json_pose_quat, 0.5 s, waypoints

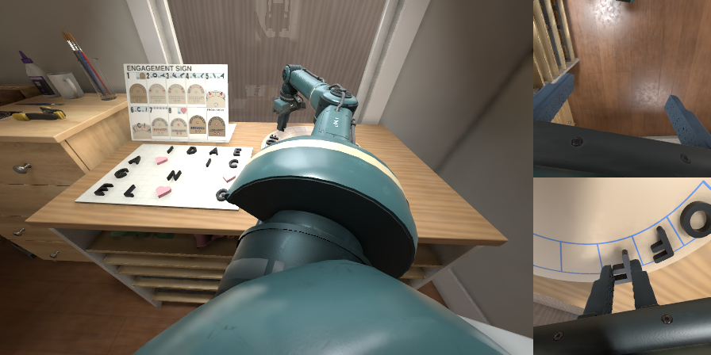R 225 -811 862, 16 -8 -98, 46 89 0, 21. L 378 175 1136, 0 0 -100, 0 100 0, 110. Base. Head -72 40. Camera 56 -81 1196, 24 -73 -64, -95 -31 0
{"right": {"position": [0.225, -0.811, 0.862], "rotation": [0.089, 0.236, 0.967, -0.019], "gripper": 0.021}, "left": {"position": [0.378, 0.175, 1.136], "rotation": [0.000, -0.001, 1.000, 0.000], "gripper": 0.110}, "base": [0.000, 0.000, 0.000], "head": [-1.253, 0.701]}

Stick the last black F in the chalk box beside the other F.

{"right": {"position": [0.227, -0.813, 0.840], "rotation": [0.090, 0.232, 0.968, -0.019], "gripper": 0.000}}
